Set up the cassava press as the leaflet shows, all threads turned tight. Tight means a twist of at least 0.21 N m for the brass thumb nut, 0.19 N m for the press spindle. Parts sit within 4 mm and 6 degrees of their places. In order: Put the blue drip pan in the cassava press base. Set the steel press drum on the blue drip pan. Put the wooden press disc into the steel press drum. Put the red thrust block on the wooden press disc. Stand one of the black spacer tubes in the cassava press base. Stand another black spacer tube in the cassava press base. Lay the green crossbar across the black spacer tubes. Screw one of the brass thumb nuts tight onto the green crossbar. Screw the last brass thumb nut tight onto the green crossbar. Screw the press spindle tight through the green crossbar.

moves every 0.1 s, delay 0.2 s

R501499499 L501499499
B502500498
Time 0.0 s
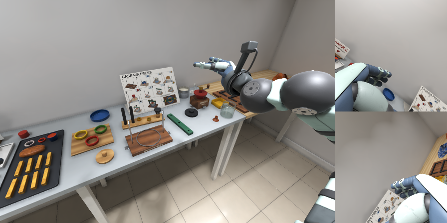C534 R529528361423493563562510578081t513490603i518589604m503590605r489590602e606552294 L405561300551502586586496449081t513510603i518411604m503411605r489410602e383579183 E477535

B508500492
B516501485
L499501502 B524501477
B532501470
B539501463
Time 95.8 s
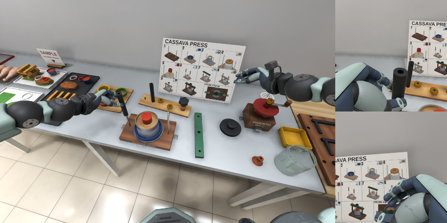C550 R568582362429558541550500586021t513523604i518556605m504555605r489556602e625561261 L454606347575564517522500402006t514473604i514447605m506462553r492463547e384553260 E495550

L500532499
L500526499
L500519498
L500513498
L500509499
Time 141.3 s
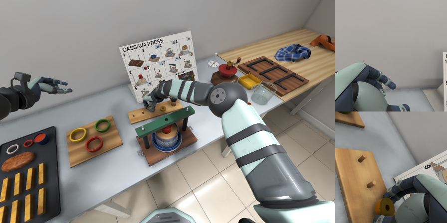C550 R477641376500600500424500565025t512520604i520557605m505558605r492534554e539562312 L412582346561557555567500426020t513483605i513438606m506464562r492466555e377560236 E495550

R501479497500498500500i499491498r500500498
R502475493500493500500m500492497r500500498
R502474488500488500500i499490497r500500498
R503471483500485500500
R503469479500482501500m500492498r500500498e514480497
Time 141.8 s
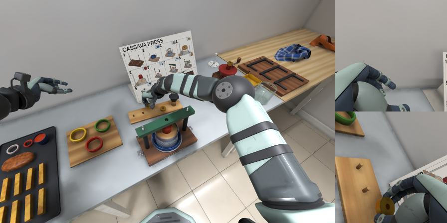C550 R478632373500600500418500557024t513521604i520557605m505557605r492534551e542554311 L412582346561557555567500426020t513483605i513438606m506464562r492466555e377560236 E495550

R503468477499481501500e515482496
R502468475499481500500
R501469473500481500500r500501498
R501470472500481500500
R502470470500481500500
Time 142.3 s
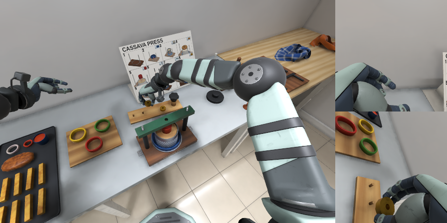C550 R478615361500600500403500526024t513520604i520557605m505557605r492534549e549542307 L412582346561557555567500426020t513483605i513438606m506464562r492466555e377560236 E495550

R503471469500482500500
R502473467499482501500r500501499
R502474465499481501500
R501477463500481500500
R501480461500481500500
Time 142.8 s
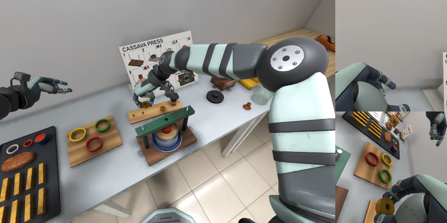C550 R479600343500600500401500490024t513520604i520557605m505557605r492536547e555530302 L412582346561557555567500426020t513483605i513438606m506464562r492466555e377560236 E495550

R501485458499482500500
R502490458499483500500
R503495466500486500500
R503498476500490500500e504497498
R502500488
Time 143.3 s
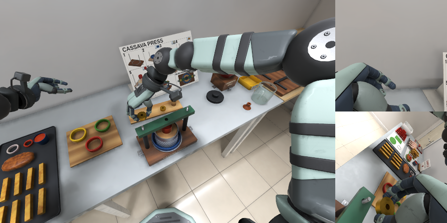C550 R480594323500600500409500459024t513520604i520557605m505557605r492536547e557522296 L412582346561557555567500426020t513483605i513438606m506464562r492466555e377560237 E495550

R501500497
hold
hold
hold
R502501498
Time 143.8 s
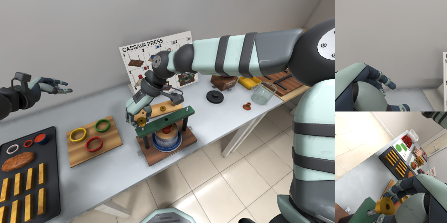C550 R480594320500600500411500455024t513520604i520557605m505557605r492536547e558523296 L412582346561557555567500426020t513483605i513438606m506464562r492466555e377560236 E495550

R503504499
R504505499
R504505499
R503504499
R501504499
R499504499
